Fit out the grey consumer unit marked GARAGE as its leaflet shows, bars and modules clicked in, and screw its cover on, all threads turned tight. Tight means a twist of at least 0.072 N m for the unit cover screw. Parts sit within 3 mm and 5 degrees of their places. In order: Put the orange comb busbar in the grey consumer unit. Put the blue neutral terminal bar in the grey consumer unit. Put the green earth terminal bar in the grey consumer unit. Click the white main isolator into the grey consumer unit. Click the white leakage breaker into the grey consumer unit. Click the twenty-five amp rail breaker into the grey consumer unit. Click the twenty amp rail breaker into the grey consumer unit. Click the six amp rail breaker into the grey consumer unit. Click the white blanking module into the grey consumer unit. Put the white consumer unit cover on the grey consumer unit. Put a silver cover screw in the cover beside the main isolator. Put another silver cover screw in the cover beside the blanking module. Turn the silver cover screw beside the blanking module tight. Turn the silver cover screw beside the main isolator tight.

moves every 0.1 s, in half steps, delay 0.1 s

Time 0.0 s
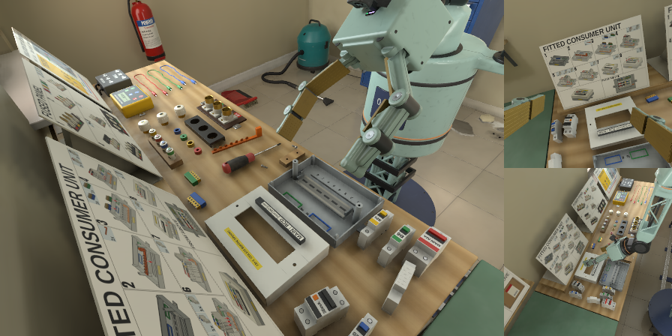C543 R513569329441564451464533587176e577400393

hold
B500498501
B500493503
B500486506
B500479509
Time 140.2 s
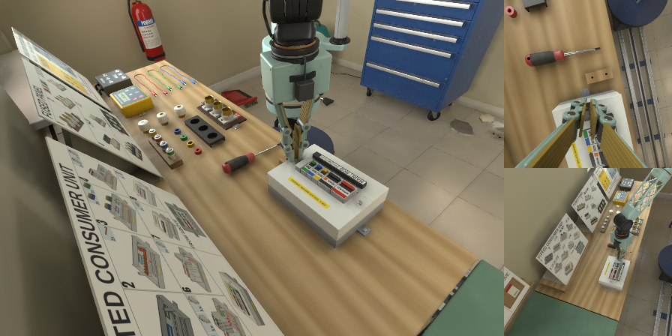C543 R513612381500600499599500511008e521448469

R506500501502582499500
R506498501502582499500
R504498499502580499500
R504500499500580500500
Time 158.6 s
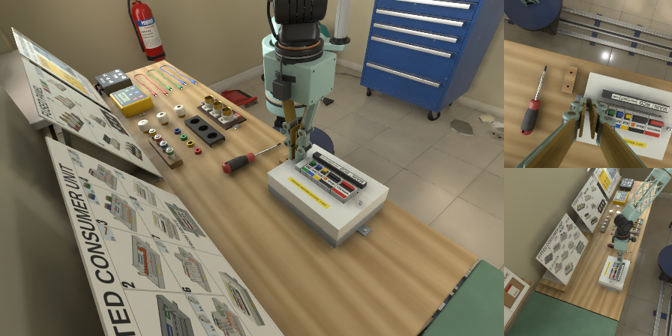C543 R515612381500600499579499438013e522448468

R495500504501416502500
R496500501501418502500
R493500501500418500500
R494502499500418500500
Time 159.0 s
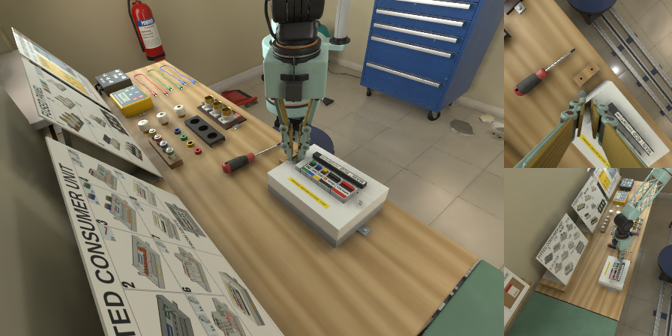C543 R514612381500600500600500496013e521448469

R493500501500418500500
R494500499500418500500
R495500497500418500500
R495500497500418500500
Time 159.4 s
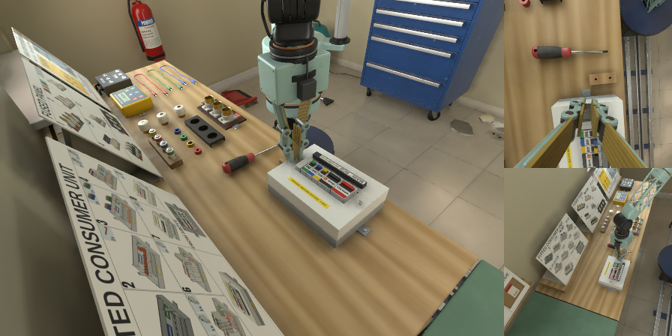C543 R512612381500600500588500547013e520448469

R493500495500418500500
R495500494500418500500
R498502494500420500500
R498500494498420501500
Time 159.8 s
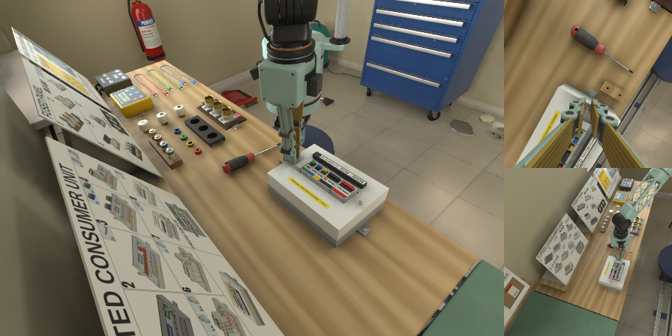C543 R511612380501600500545500589013e520449468

R498502494498418501500
R501502494500418500500
R501502494500418500500
R502502493500418500500
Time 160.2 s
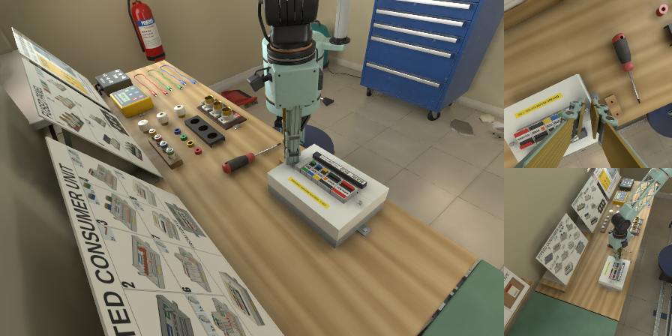C543 R511612379500600500478500598013e520449467

R503502495500420500495
R503502497500466500500
R500502503500532500500
R498500507500574500500
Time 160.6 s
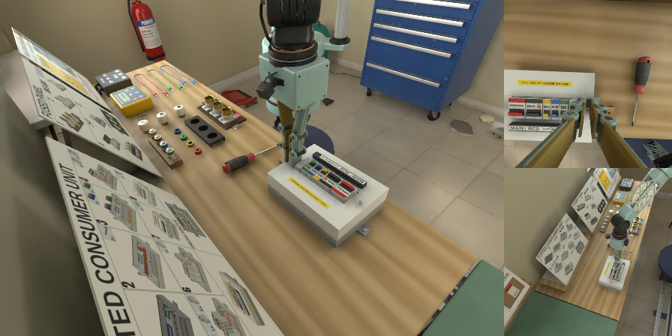C543 R512612378500600500451500587008e520450466

R498500507500584500497
R499500508500584500500
R499500508500584500500
R501500507502584499500
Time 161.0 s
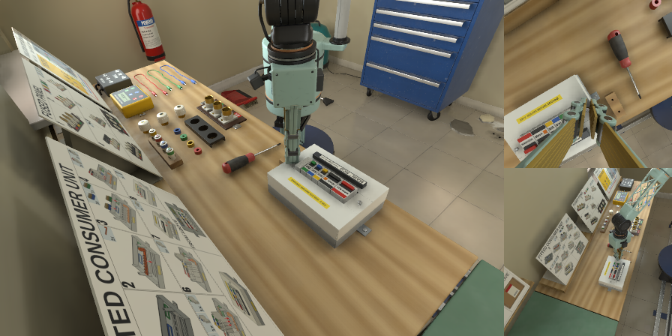C543 R511612379500600499517501599007e520449468

R501500507502582499500
R502500506502582499500
R503500507503582500500
R505500506503582500500
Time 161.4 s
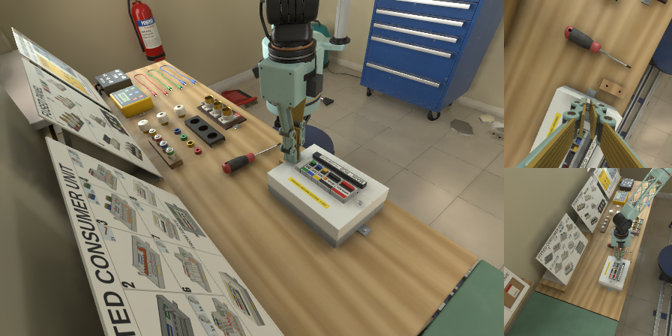C543 R512612380500600499565501576007e520448468

R505500506502582499500
R505500503502582499500
R505500503502582499500
R505500503500582500500
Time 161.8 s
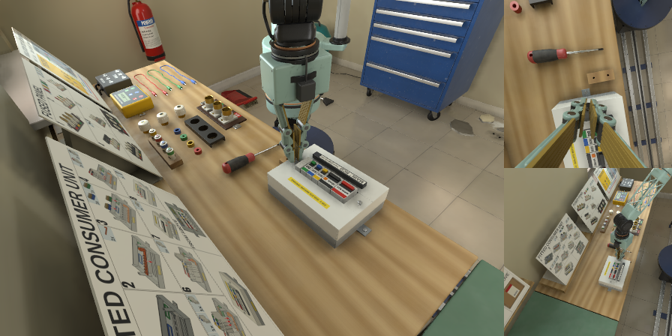C543 R513612381500600500597500524007e521448468

R506500501499580498500
R506500501500580497500
R506500501502582499500
R504500499500582500500
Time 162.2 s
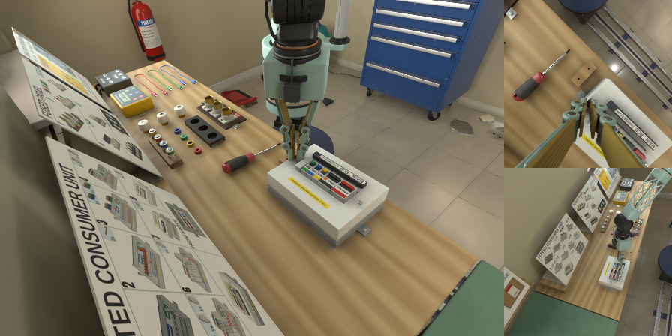C543 R514612381500600500593500465007e521448468

R506500498500582500500
R503500500500552500506
R500500503500488500500
R495498507499436498500
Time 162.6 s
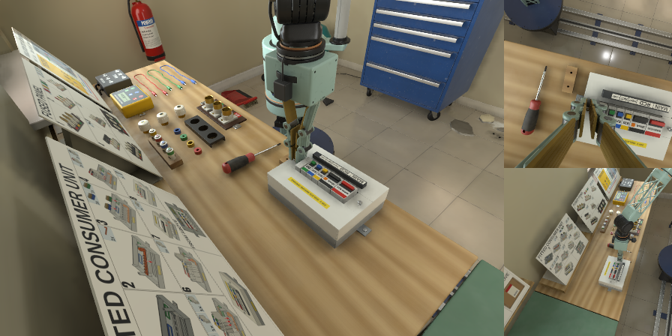C543 R515612381499600500573500432012e522448468

R494500505499418498500
R494500502500416500500
R494500499501416502500
R494500499501418502500
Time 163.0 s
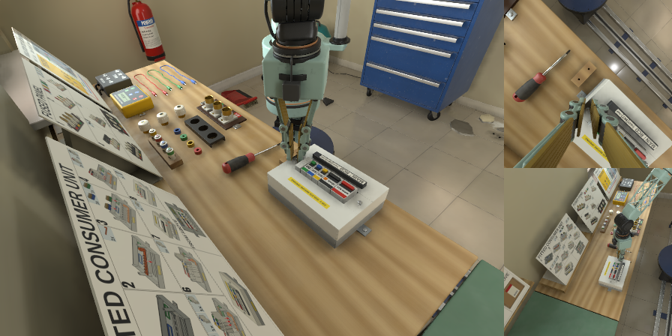C543 R514612381500600499598500479014e521447469

R494500499500418500500
R494500499500418500500
R493500498500418500500
R495500497500418500500
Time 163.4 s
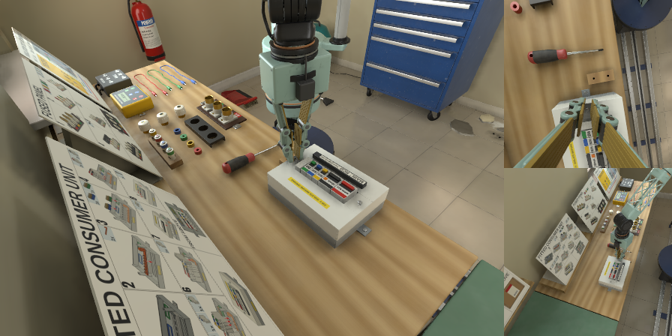C543 R513612381500600500592500539014e521448469

R495502497500420500500
R495502497500418500500
R495502494500418500500
R497504493500418500500
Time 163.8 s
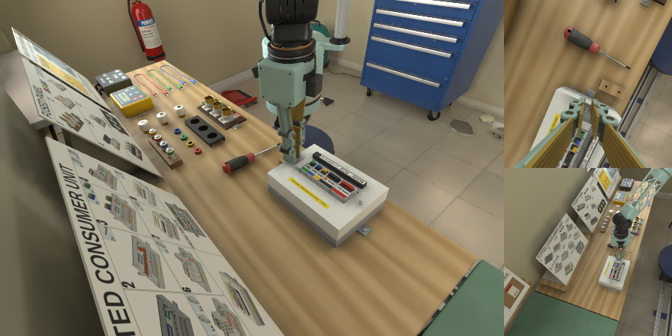C543 R511612380500600500546500589014e520448468

R499504493500418500500
R501504494500420500500
R501506494500420500500
R502506493500418500500
